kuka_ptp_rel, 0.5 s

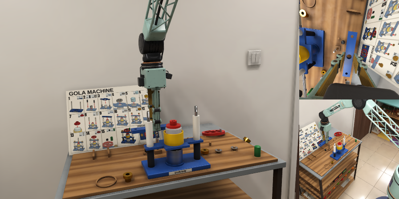R joints 8 56 73 0 51 -87, 981 -132 995, 1 0 -100, 98 -19 1, 35. Torso joints 234. Base. Camera 144 268 1270, 90 -41 -18, -42 -90 -6

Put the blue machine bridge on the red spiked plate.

PTP_REL {A1 0.07, A2 -9.40, A3 10.82, A4 0.01, A5 -1.44, A6 -0.08}
GRIP(26.6)
